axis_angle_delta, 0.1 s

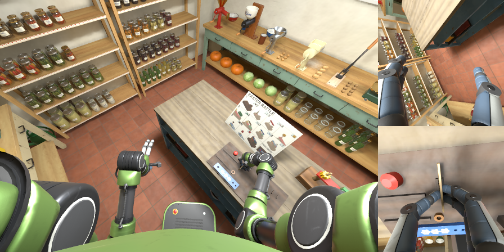R 421 -340 34, 0 0 -100, -73 -68 0, 0, tips 0 -8 145, 12 9 147, -12 9 146. L 370 221 271, 69 0 -72, -72 0 -69, 126, tips 0 75 145, 12 -74 147, -12 -74 147. Base. Camera 101 3 987, 54 3 -84, 6 -100 0

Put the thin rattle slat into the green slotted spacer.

right position: 0.1 0.0 0.2; gripper: 0.0; thumb: 0.0 0.8 -0.4; index: 0.0 -0.7 -0.3; middle: 0.0 -0.6 -0.3
left position: 0.0 0.0 0.0; index: 0.0 0.0 0.0; middle: 0.0 0.0 0.0
base: 0.0 0.0 0.0
